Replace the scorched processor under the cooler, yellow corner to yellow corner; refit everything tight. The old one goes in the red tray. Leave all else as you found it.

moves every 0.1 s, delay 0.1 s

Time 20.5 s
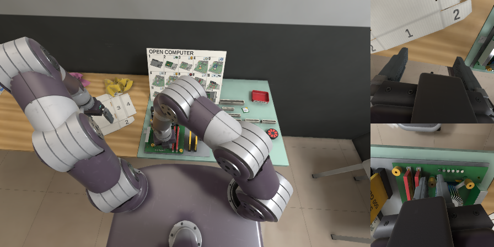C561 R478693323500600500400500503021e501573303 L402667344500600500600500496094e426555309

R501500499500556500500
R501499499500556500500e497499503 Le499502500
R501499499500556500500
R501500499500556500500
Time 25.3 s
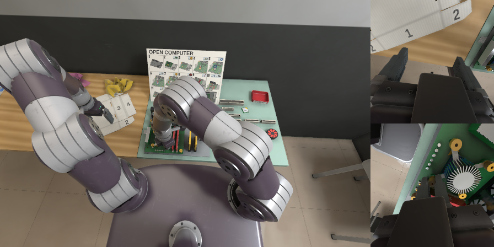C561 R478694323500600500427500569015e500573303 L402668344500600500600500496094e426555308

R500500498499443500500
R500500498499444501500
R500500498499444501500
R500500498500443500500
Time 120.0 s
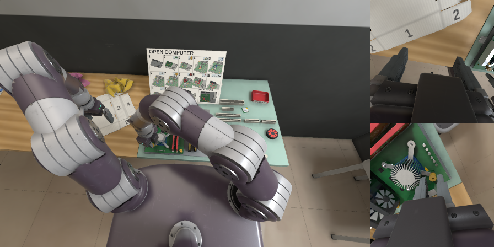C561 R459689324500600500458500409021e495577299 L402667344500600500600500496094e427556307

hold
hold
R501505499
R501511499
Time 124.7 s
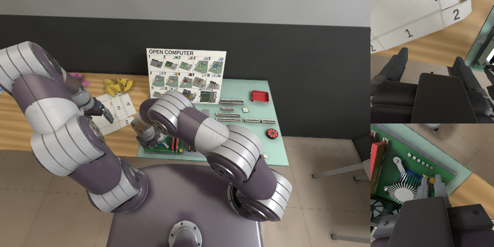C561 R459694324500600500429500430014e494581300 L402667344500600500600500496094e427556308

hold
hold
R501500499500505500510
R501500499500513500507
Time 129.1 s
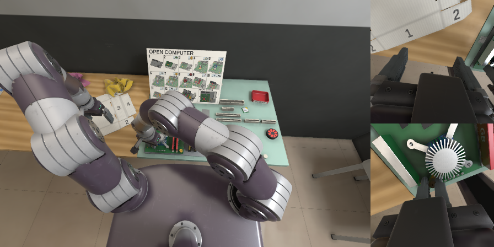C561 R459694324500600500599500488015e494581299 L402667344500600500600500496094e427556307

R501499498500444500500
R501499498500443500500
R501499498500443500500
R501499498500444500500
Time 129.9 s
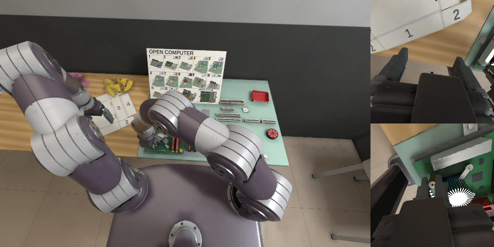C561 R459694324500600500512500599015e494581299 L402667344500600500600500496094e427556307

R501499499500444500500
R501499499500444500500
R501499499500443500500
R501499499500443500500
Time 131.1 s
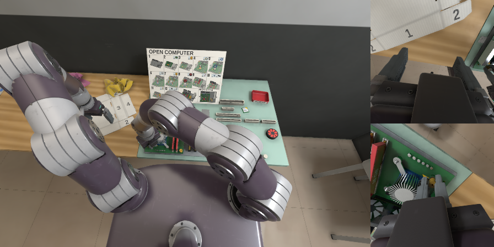C561 R459694324500600500429500430015e494581299 L402667344500600500600500496094e427556307

hold
hold
R501499499500505500510
R501499499500513500506
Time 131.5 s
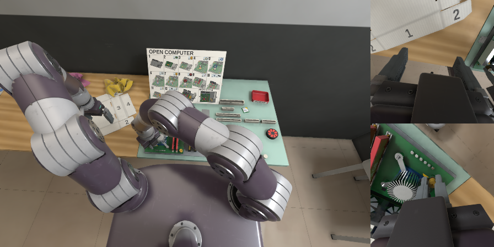C561 R459694324500600500430500429017e494581299 L402667344500600500600500496094e427556307

R501499499500530500500
R501499499500547500500
R501499499500555500500
R501499499501556500500
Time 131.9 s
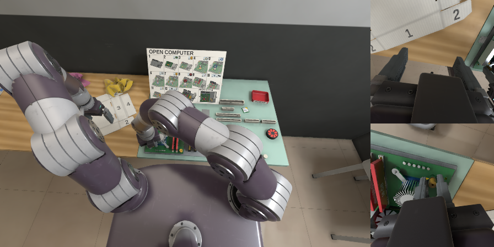C561 R459694324500600500401500483021e494581300 L402667344500600500600500496094e427556307

R501499499501556500500
R500500499500556500500
R501500499500557500500
R501499499500557500500
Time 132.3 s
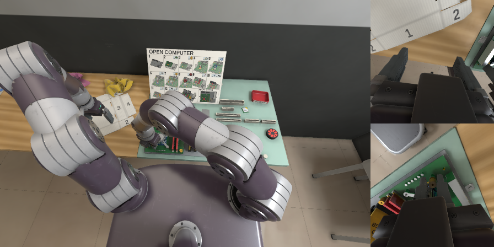C561 R459694324500600500415500553021e494581300 L402667344500600500600500496094e427556308

R501499499500556500500
R501499499500556500500
R501499499500557500500
R501499499500557500500
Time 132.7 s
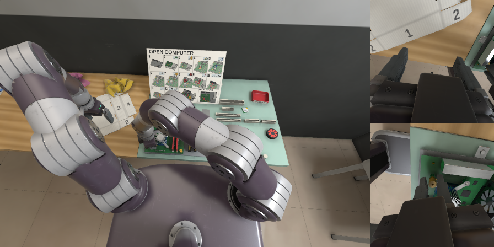C561 R459694324499600500493500600021e494581300 L402667344500600500600500496094e427556307

R501499499500556499500
R501499499500556499500
R500499499501556500500
R500499499501556500500
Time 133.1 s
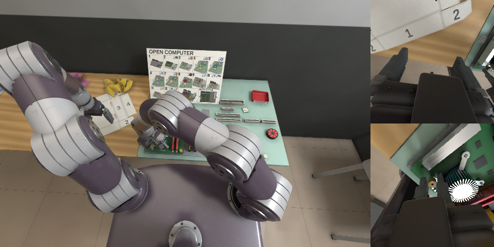C561 R459694324500600500562500579021e494581300 L402667344500600500600500496094e427556307

R501499499500557500500
R501499499500557500500
R501499499501556500500
R501499499501556500500
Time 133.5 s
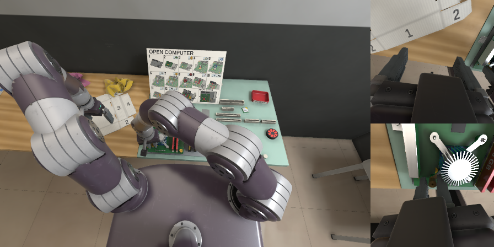C561 R459694324500600500600500507021e494581300 L402667344500600500600500496094e427556307

R501499499500556501500
R501499499500557501500
R501499499500557500500
R501499499500556500500
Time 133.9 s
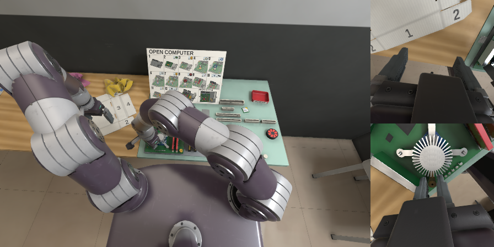C561 R459694324500600500572500430021e494581300 L402667344500600500600500496094e427556307

R501499499501556500500
R501499499501556500500
R501500499500556500500
R501500499500552500479
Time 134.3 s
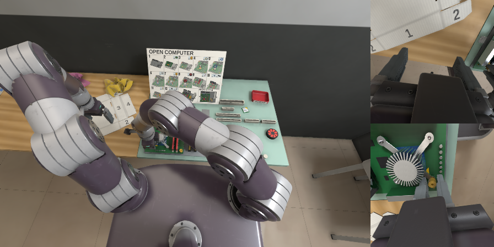C561 R459694324500600500497500400021e494581299 L402667344500600500600500496094e427556307

R501499499500529500500
R501499499500500500500
R501499499500472500500
R501499499500453500500
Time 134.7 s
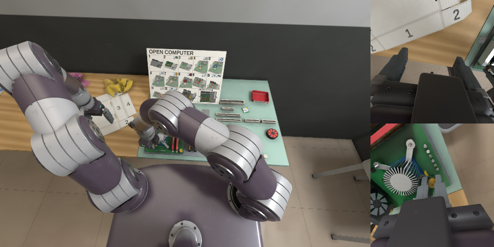C561 R459694324500600500470500404014e494581300 L402667344500600500600500496094e427556307

R501499499500445500500
R501499499500444500500
R501499499500444500500
R501499499500444500500
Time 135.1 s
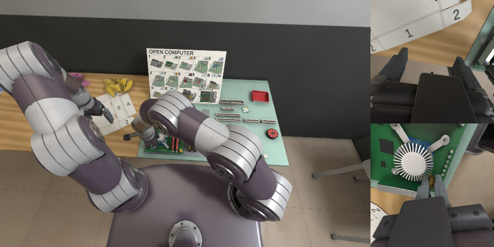C561 R459694324500600500557500418014e494581299 L402667344500600500600500496094e427556307

R501499499499443500500
R501499499499443500500
R501499499500444500500
R501499499500444500500
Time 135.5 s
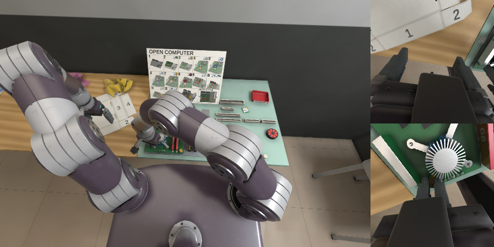C561 R459694324500600500599500487014e494581299 L402667344500600500600500496094e427556307

R501499499500443500500
R501499499500443500500
R501499499499444500500
R501499499499444500500
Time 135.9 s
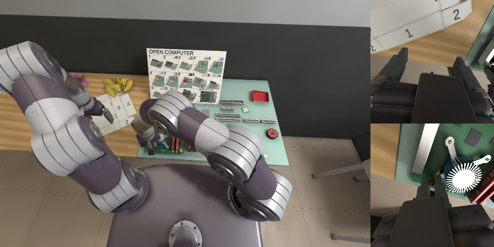C561 R459694324500600500582500557014e494581299 L402667344500600500600500496094e427556307

R501499499500443500500
R501499499500443500500
R501499499500444500500
R501499499500444500500
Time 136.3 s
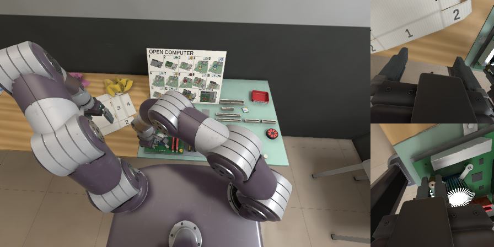C561 R459694324500600500513500599014e494581300 L402667344500600500600500496094e427556307

R501499499500443500500
R501499499500443500500
R501499499499444500500
R501499499499444500500
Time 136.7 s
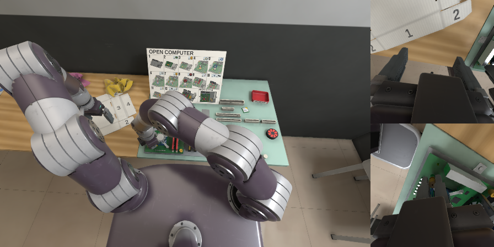C561 R459694324500600500427500569014e494581299 L402667344500600500600500496094e427556308

R501499499500443500500
R501499499500443500500
R501499499500444500500
R501499499500444500500
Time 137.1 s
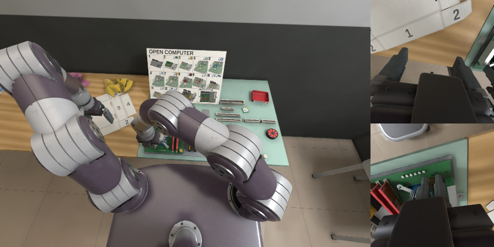C561 R459694324500600500400500502014e494581299 L402667344500600500600500496094e427556307

R501499499500443500500
R501499499499447500500
R501499499499467500500
R501499499500488500500
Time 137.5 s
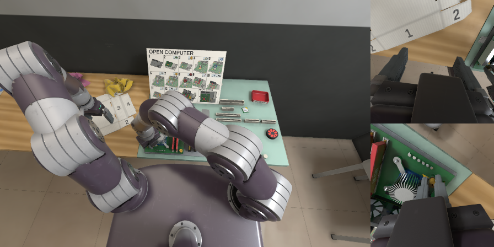C561 R459694324500600500429500430014e494581299 L402667344500600500600500496094e427556307

hold
hold
R501499499500505500510
R501499499500513500507
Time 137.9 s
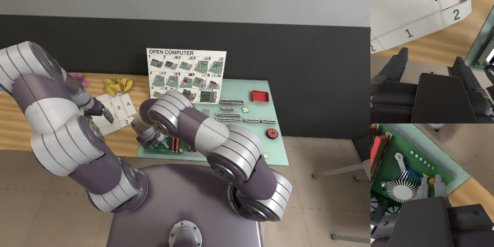C561 R459694324500600500430500429014e494581299 L402667344500600500600500496094e427556307

R501499499500530500500
R501499499500547500500
R501499499501555500500
R501499499501556500500
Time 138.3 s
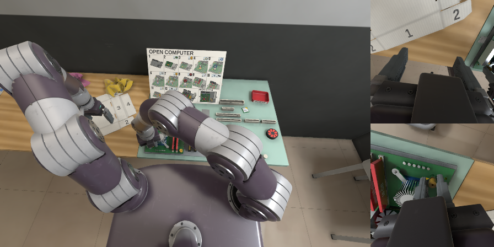C561 R459694324500600500404500473021e494581300 L402667344500600500600500496094e427556307

R500499499500556500500
R501500499500556500500
R501500499501557500500
R501499499501557500500
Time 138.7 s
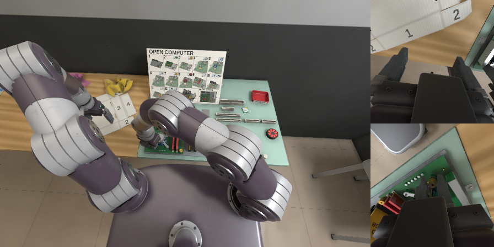C561 R459694324500600500421500562021e494581299 L402667344500600500600500496094e427556307

R501499499500556500500
R501499499500556500500
R501499499500557500500
R501499499500556500500
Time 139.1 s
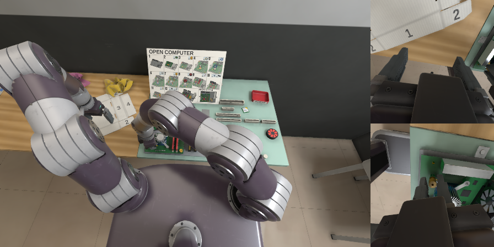C561 R459694324500600500493500600021e494581299 L402667344500600500600500496094e427556307

R501499499500556500500
R501499499500556500500
R501499499500557500500
R501499499500557500500
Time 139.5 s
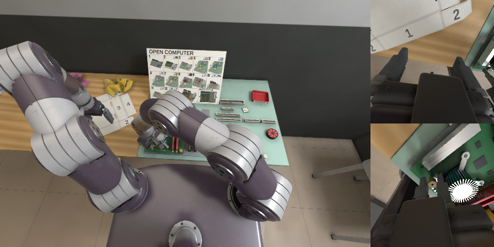C561 R459694324500600500570500572021e494581300 L402667344500600500600500496094e427556307

R501499499501556500500
R501499499501556500500
R500499499500557500500
R501499499500557500500
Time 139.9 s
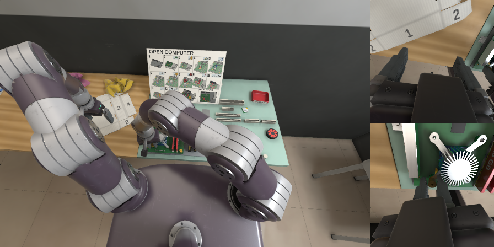C561 R459694324500600500600500496021e494581299 L402667344500600500600500496094e427556307

R501500499500556500500
R501499499500556500500
R501499499501556500500
R501499499501556500500
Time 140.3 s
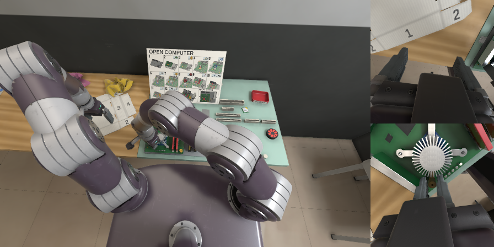C561 R459694324500600500564500423021e494581299 L402667344500600500600500496094e427556307

R501499499500557500500
R501499499500557500500
R501499499501556500500
R501499499501551500479
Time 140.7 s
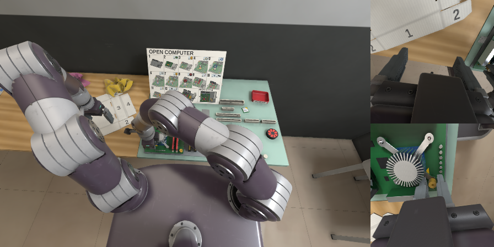C561 R459694324500600500496500400021e494581300 L402667344500600500600500496094e427556307

R500499499500529500500
R501500499500501500500
R501500499500472500500
R501500499500453500500
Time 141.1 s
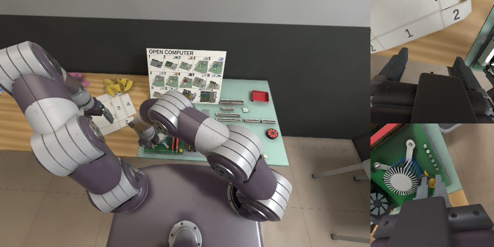C561 R459694324500600500470500405015e494581300 L402667344500600500600500496094e427556308

R501500499500445500500
R501500499500443500500
R501500499499443500500
R501500499499444500500
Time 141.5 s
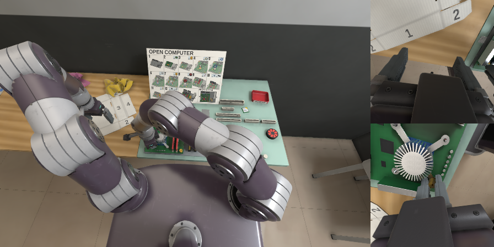C561 R459694324500600501548500412015e494581299 L402667344500600500600500496094e427556307

R501500499499444500500
R501500499499443500500
R501500498499443500500
R501500498499444500500
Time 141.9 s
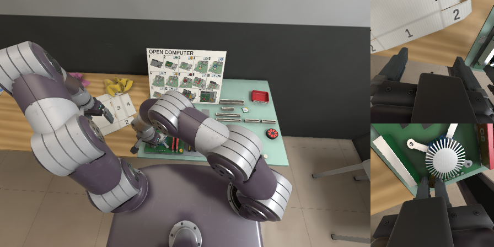C561 R459694324500600501599500488015e494581299 L402667344500600500600500496094e427556307

R501500498499444500500
R501500498499444500500
R501500498500444500500
R501500499500443500500
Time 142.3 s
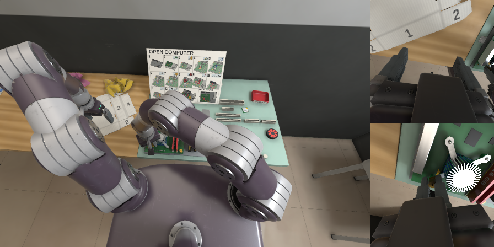C561 R459694324500600500583500556015e494581299 L402667344500600500600500496094e427556307

R501500499500443500500
R501500499500444500500
R501500499499444500500
R501500499499443500500
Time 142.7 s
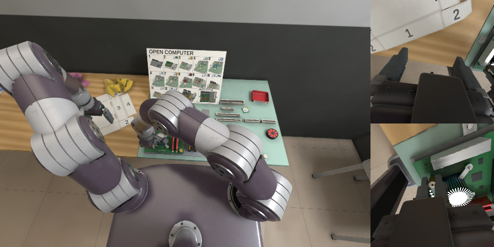C561 R459694324500600500503500600015e494581300 L402667344500600500600500496094e427556308

R501500499500443500500
R501500499500444500500
R501500499500444500500
R501500499500443500500
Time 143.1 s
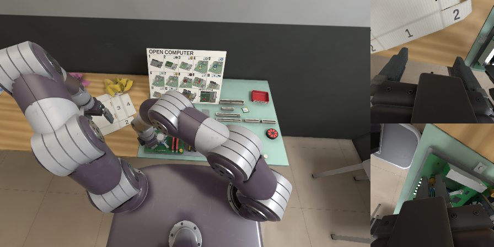C561 R459694324500600500428500569014e494581300 L402667344500600500600500496094e427556308

R501500499500443500500
R501500499500444500500
R501500499499444500500
R501500499499443500500
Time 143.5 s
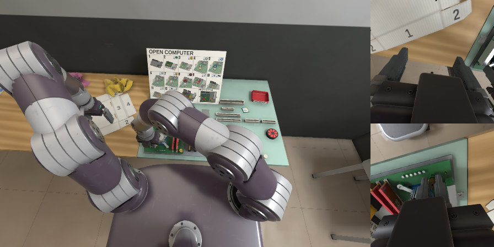C561 R459694324500600500400500492014e494581299 L402667344500600500600500496094e427556308

R501500499500443500500
R501500499500447500500
R501500499500467500500
R501500499500488500500
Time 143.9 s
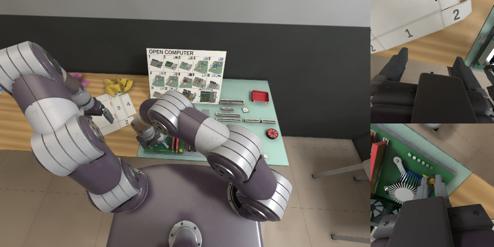C561 R459694324500600500427500432014e494581299 L402667344500600500600500496094e427556307

hold
hold
R501500499500505500510
R501500499500513500506
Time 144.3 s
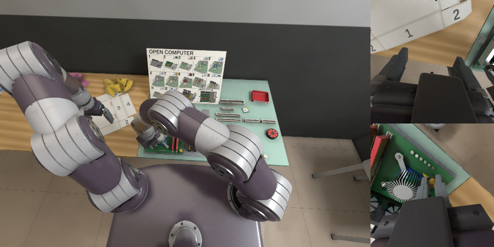C561 R459694324500600500429500430024e494581299 L402667344500600500600500496094e427556307

R500500499500530500500
R500499499500547500500
R501499499501555500500
R501498500501557500500
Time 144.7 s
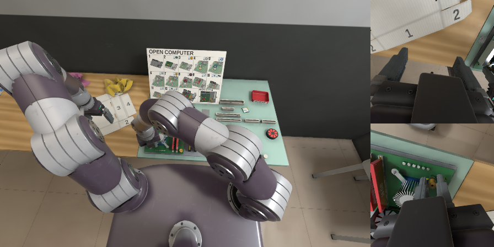C561 R459694324500600500401500483020e494581299 L402667344500600500600500496094e427556307

R501499499500557500500
R501499499500556500500
R501499499501556500500
R501499499501556500500
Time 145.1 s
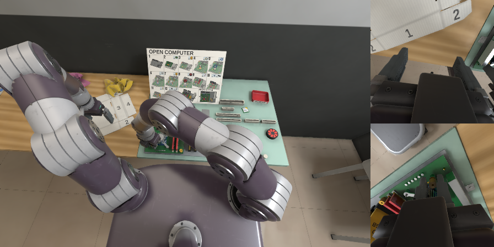C561 R459694324500600500415500553020e494581300 L402667344500600500600500496094e427556307

R501499499500556500500
R501499499500557500500
R501500499500557500500
R501500499500556500500
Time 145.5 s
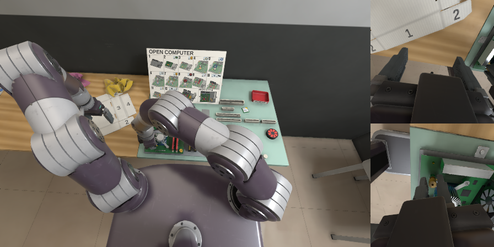C561 R459694324500600500493500600020e494581299 L402667344500600500600500496094e427556307

R501499499500556500500
R501499499500557500500
R501499499500557500500
R501499499500552500480
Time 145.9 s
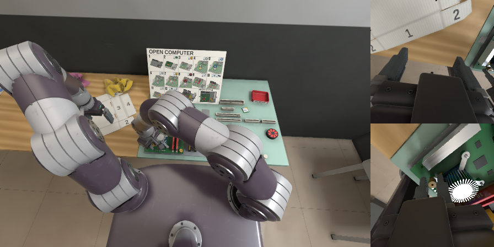C561 R459694324500600500562500579020e494581300 L402667344500600500600500496094e427556307

hold
R500499499500503500500
R501498499500488500500
R501497499500480500500
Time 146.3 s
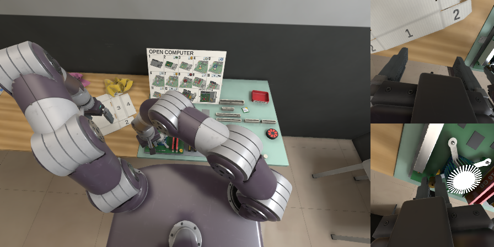C561 R459694324500600500581500559015e494581300 L402667344500600500600500496094e427556307

R501497499500465500500
R501497499500451500500
R501497499500445500500
R501497499500444500500
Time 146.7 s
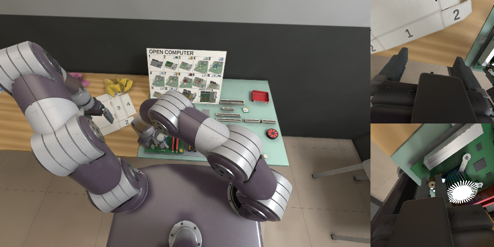C561 R460694324500600500530500596015e494581299 L402667344500600500600500496094e427556307

R500497499500444500500
R500497499500444500500
R500497499499444500500
R501497499499443500500
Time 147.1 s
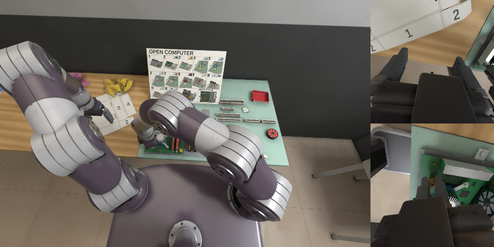C561 R459694324500600501458500591015e494581299 L402667344500600500600500496094e427556307

R501497499500443500500
R501497499500444500500
R501499498499444500500
R501500499499443500500
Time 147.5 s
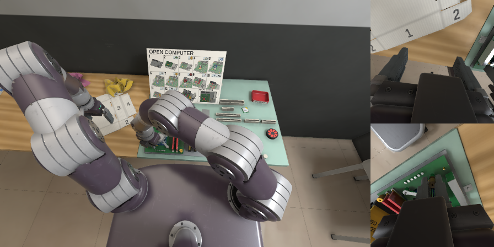C561 R459693324500600500402500520015e494580299 L402667344500600500600500496094e427556308

R501500499500444501500
R501499499500448501500
R501499498500467500500
R501499499500487500500
